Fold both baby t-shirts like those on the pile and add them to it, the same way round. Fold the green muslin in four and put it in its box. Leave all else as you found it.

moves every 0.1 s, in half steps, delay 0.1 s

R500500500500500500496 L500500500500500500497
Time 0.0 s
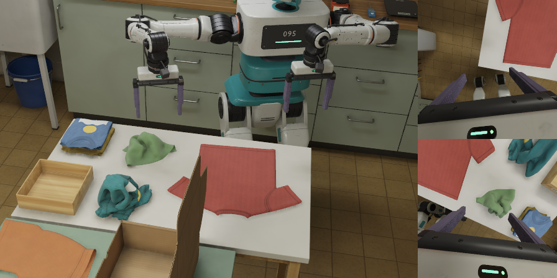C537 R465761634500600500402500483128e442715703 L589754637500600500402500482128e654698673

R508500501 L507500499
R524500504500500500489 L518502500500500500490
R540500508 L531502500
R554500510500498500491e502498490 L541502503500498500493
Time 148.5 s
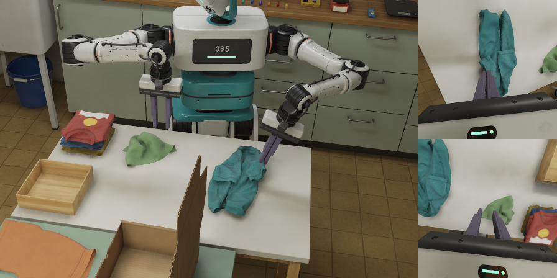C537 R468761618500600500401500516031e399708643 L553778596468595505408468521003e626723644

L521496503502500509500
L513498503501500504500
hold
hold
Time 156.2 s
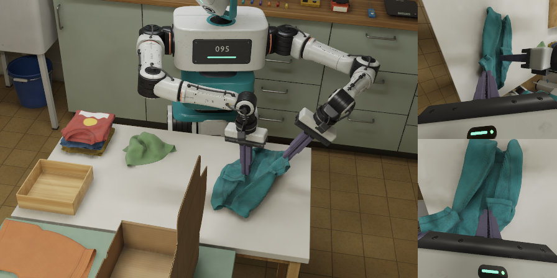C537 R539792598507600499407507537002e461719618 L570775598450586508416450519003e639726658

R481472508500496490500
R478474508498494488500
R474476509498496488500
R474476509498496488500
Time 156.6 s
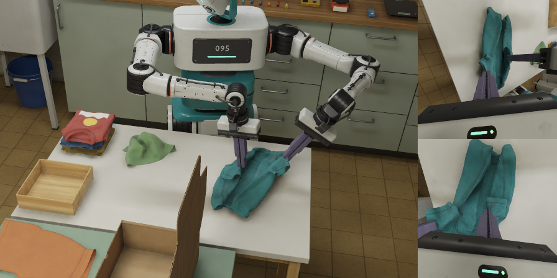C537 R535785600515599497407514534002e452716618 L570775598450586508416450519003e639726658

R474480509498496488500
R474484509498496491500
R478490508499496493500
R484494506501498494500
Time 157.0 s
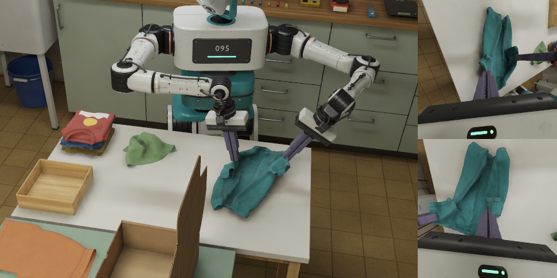C537 R529781602523597496408523531002e440716619 L570775598450586508416450519003e639726658

R490498503500498497500
hold
hold
hold
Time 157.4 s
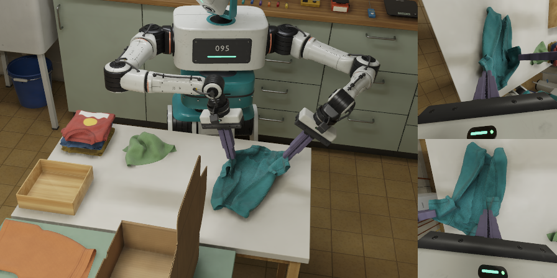C537 R527780603526597496408526530002e436717620 L570775598450586508416450519003e639726658

R487498503500504497500 L498500501502496499500
R471496506499508496500 L496498501504490499500
R455492506501510494500e447496518 L494496499506484498500
R445488506502514493500e435494525 L494494499507480496500
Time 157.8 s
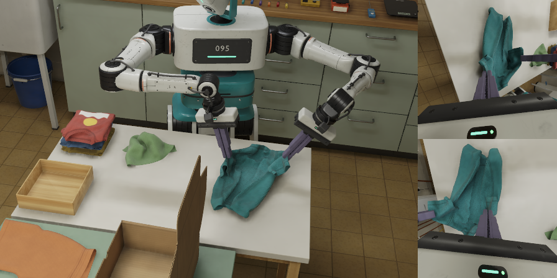C537 R522779604527596495410528533002e432717621 L570775598450587507415450514003e639726658

R438484510501516492500 L494492499507478496500
R436482511501516492500 L494488499507476496500
R441480510501518492500 L496486498509476495500
R445478509501518492500 L495486497509476495500
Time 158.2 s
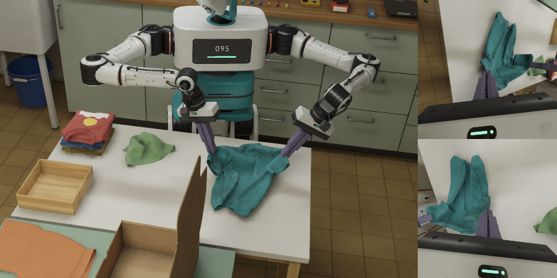C537 R509776606533594491416533544002e416716629 L569773598452588504412452496003e640724659

R451474507501518492500 L496484495509476495500
R458472506504516492500 L496480495507476496500
R467470504504516492500 L496478495507476496500
R474470503501518492500 L498478494507476496500
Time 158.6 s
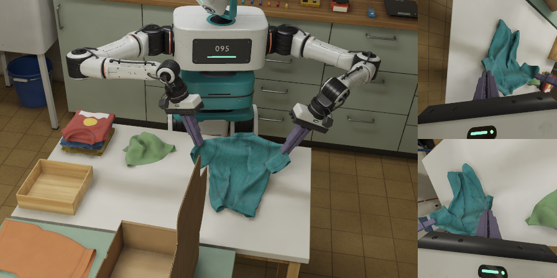C537 R499770608538592488426538555002e403717638 L568769597455589501413456477003e639722658

R483468501501518494500 L499476493509476498500
R487464497502520496500 L500472490506478501500
R490460490503520495500 L502464483504478502500
R489454483503520495500e495478509 L502456480504478502500
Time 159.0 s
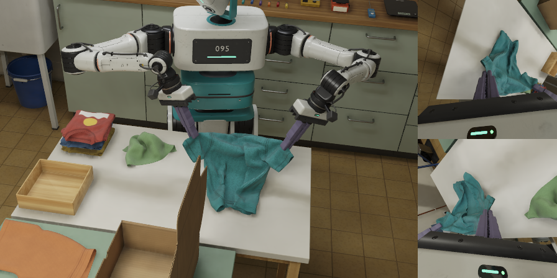C537 R495762608540590483436541565002e398715643 L567763595456590497418459460003e639720657

R489450478503520497500 L502448477504480502500
R490446475503520497500 L504444473503480503500
R490444472503522497500 L503440469503480503500e487470487
R489442468502522496500 L503440469504480502500e484464487
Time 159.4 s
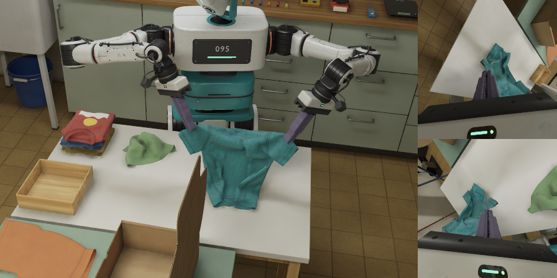C537 R493751602540589478448541575002e398710644 L568752589455589493427459446003e637716655

R492442465502520496500 L502440467504478502500e480470482
R492444465502520496500 L501442466503478503500e479474481
R495446468500520497500 L501446466501482504500
R493448469499518496500 L497450468499484506500
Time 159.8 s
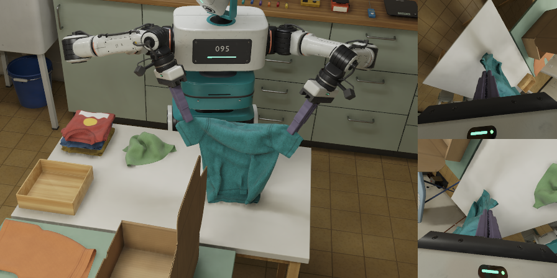C537 R491738595538589474462541583002e401705643 L568738582455588488437459434003e632709651

R493450467495514494500 L496450467498484507500
R492452465492514494500 L496450467495486507500
R492454465492514494500 L495452465494488508500
R494452464491512495500 L496454464494488508500
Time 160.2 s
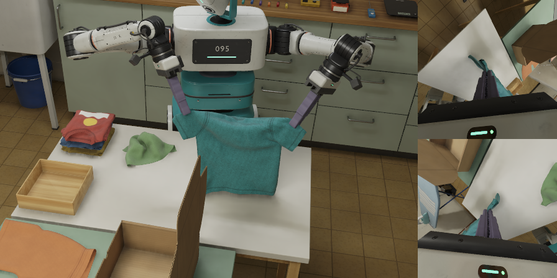C537 R489728588539586466474545585002e402702642 L567727575452586482447455429003e628704648

R495452463491512495500 L497452461494486508500
R494454461492514494500 L495452460494486508500
R492456462493512495500 L494458461494488508500
R494462464493510495500e510482500 L495462465495488507500
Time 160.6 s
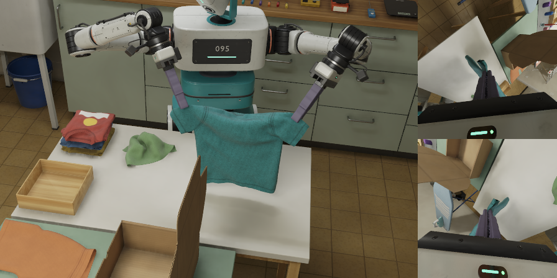C537 R487717580539582458484551584002e404699642 L566717567449582473457449426003e624701646

R496470473493510495500 L497468471497490505500
R496478480495508497500 L496476480495494504500
R498488488 L498488488e497486503
Le501490504
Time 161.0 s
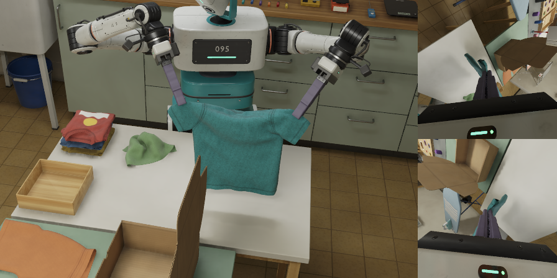C537 R486711574538579452490555583002e406696641 L565711561448579468463445425003e620698644

hold
hold
hold
hold
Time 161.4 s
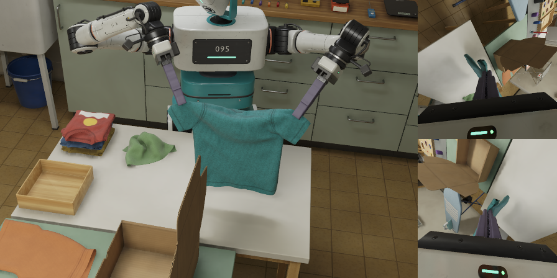C537 R487711574538579452490555583002e406696641 L565711561448579468463445425003e620696644

hold
hold
hold
hold
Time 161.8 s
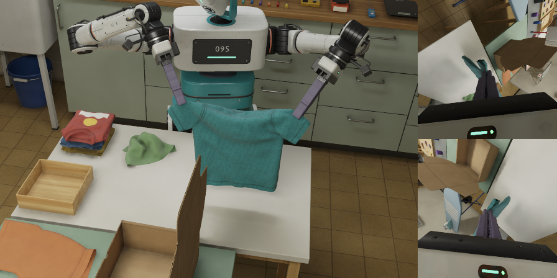C537 R487711574538579452490555583002e406696641 L565711561448579468463445425003e620697644

hold
hold
hold
hold
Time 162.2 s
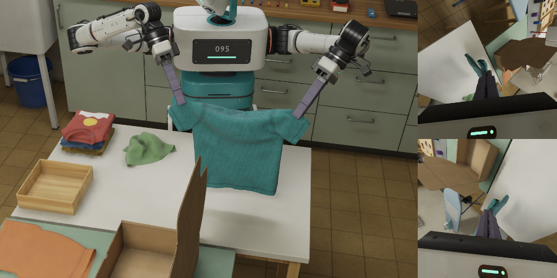C537 R486711574538579452490555583002e406696641 L565711561448579468463445425003e620697644

hold
hold
hold
hold
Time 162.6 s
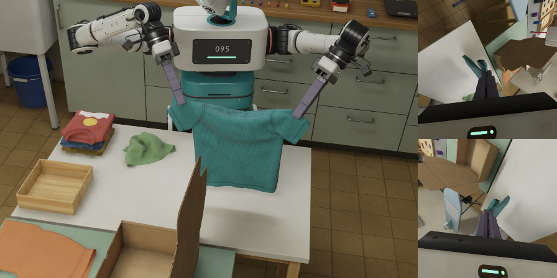C537 R486711574538579452490555583002e406696641 L565711561448579468463445425003e620697644

hold
hold
hold
hold
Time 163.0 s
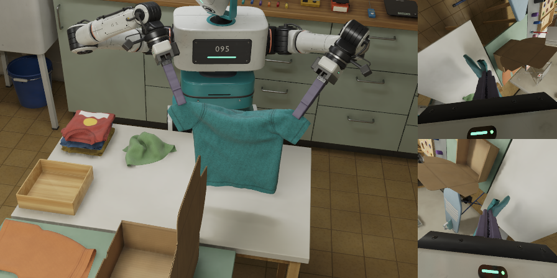C537 R486711574538579452490555583002e406696641 L565711561448579468463445425003e620697644

hold
hold
hold
hold
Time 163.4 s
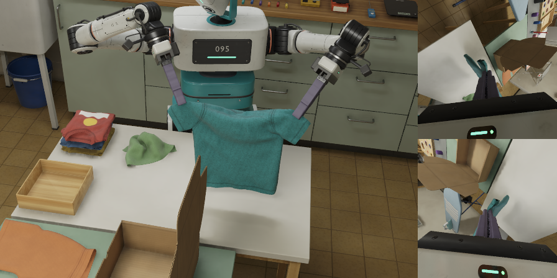C537 R486711574538579452490555583002e406696641 L565711561448579468463445425003e620697644

hold
hold
hold
hold
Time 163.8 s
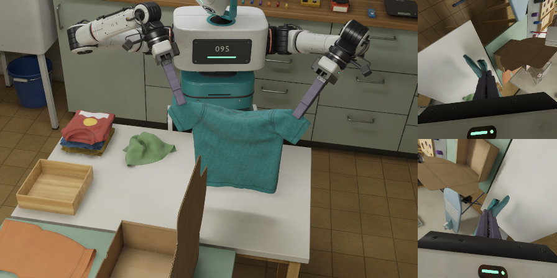C537 R486711574538579452490555583002e406696641 L565711561448579468463445425003e620697644

hold
hold
hold
R499500483 L499500483498498501500
R496502464496502501500 L496502464496498501500
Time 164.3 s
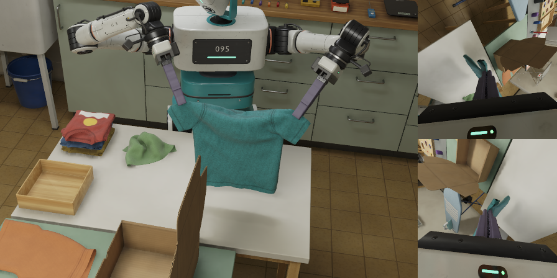C537 R486711574538579452490555583002e406696641 L565711561448579468463445425003e620697644

R495508450493502501500 L494508448494498499500
R495512447493502501500 L494512445493496501500
R494518455490502500500 L494518455491496502500
R497524471490502500500 L499526470490496503500
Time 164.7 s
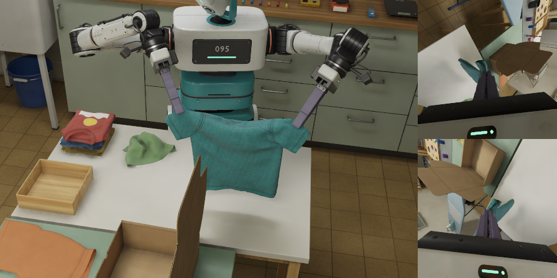C537 R485713563537577448491558581002e408697639 L564713550448577463465442427003e614697640

R498540488491502502500 L500538487491498502500
R500552497493502501500 L502552499493498501500
R501554507496502501500e480518511 L502554509496498498500
R502548519500500503500 L502548519499498496500
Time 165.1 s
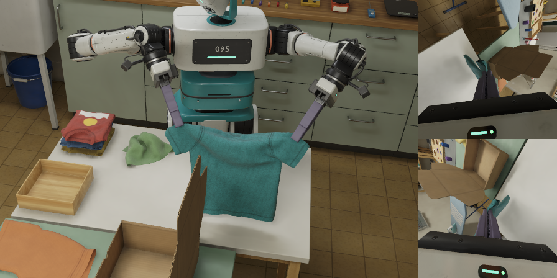C537 R485723561535574443491563577002e406702639 L564723548448574458467437430003e618703641

R504542536504500505500 L505542535501500494500
R507542549507502505500 L508542548503500495500
R508540551508500506500 L509540549505500493500e537506532
R508540548508498506500 L508540548506500492500e529504526
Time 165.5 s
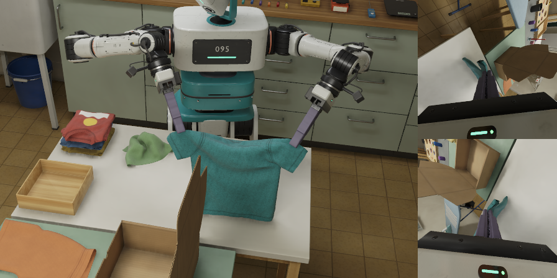C537 R486732569532577445490561579002e403704641 L565732556452577458465439429003e627709646

R506542545508498506500 L506540545506502492500e525506524
R506542545508500506500 L506542545506502492500e521512519
R506542545509500508500 L508542545506502492500e521510522
R506540545509498508500 L508540545506502492500e518510519
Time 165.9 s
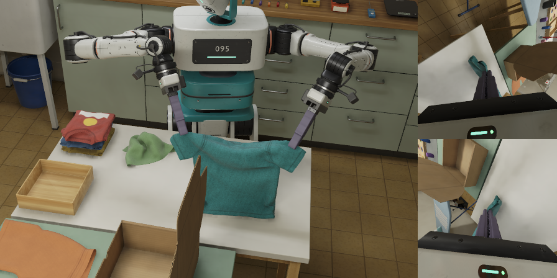C537 R488741579529581450486556582002e402705642 L567741566456581462461444427003e633710651

R507540543509498505500 L507540543506502492500e516510516
R506540545509498505500 L507540543508502491500e515506519
R506542545508498506500 L508542545508502491500
R507542546508498506500 L508540545506502492500
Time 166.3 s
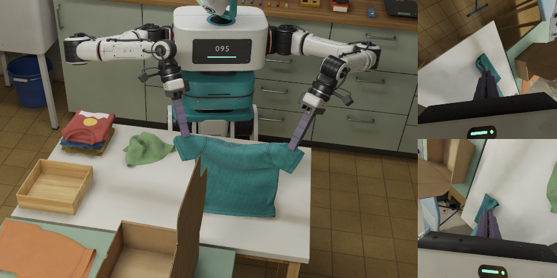C537 R489750589526586455483549585002e402706642 L569750575461586466456451425003e637712656

R508540545511498507500 L508540545506502492500
R506540545511498507500 L507540546508502491500
R506540545509496508500 L507540546507504489500
R507540546509496508500e508498491 L508540545507504489500
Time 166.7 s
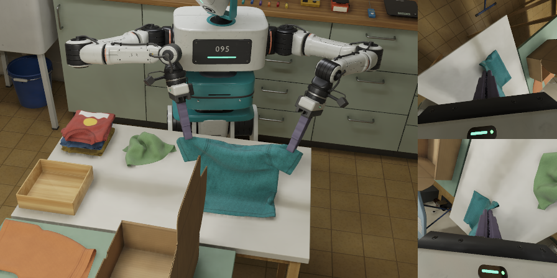C537 R491759599522590462479543588002e403707640 L570759585467590471452457423003e640714660

R507540546511496507500 L508540545508504491500
R507538546511496507500 L507540546508504491500
R507540546511496507500 L507540546508504491500
R506538545509496505500 L508538545508504491500
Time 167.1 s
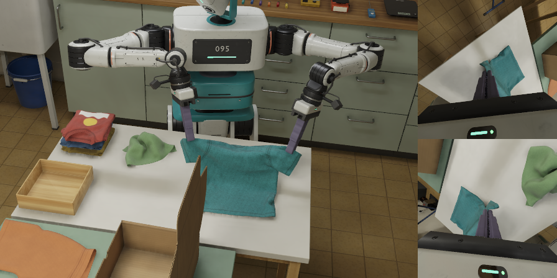C537 R493768609518593469474535590002e405708638 L572768595473593476447465423003e643716664

R506536542508498506500 L507536543506504492500
R506534539508498506500 L506534539506502492500
R505526532507498505500 L505528532505502493500
R503518523505498503500 L502518522505502496500
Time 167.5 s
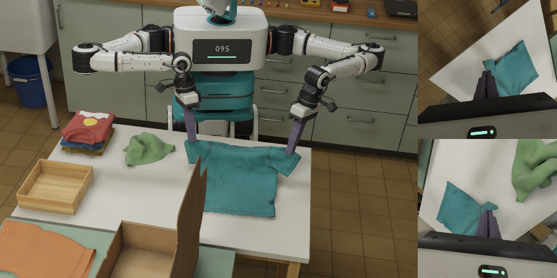C537 R494775618514596475471528591002e409710634 L574776604478596481443472423003e644718667

R500510513 L502510512
L501504504502500499500
hold
hold
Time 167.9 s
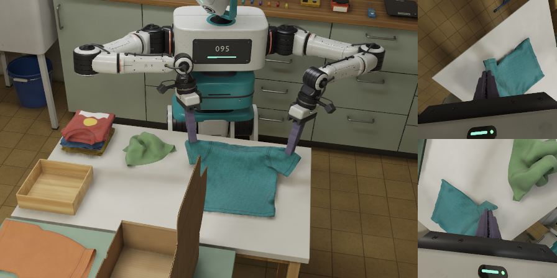C537 R494777620514596477470526592002e410711633 L574778607479596483442474423003e645719667

hold
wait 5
R503506503501500502500 L501504502
R504510505 L503510503502500499500
R505516506504498502500 L505516506503502495500
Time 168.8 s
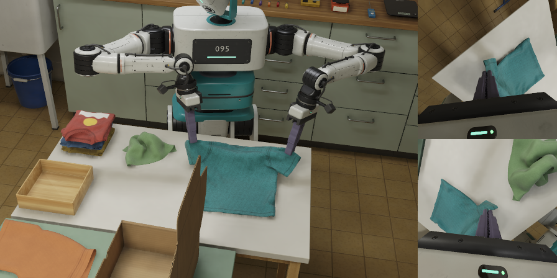C537 R495778620513596477470526592002e410711633 L574778607480596483442474423003e645719667

R505520509505498503500 L505518509503502495500
R503522510505498503500 L505522509503502495500e496494495
R505522512507498502500e512504493 L505524512505502493500e496496495
R505524512508498504500e511502491 L503522513506502495500
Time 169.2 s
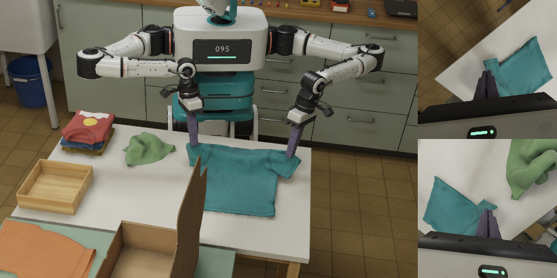C537 R496782622511598481468522592002e413712631 L575783609483598486440478423003e644719667

R503522513505498503500 L503522513505502496500
R501522514505498503500 L505522512503502495500
R501522514505498503500 L504522515503502495500
R503522516505500503500 L503522516505502496500
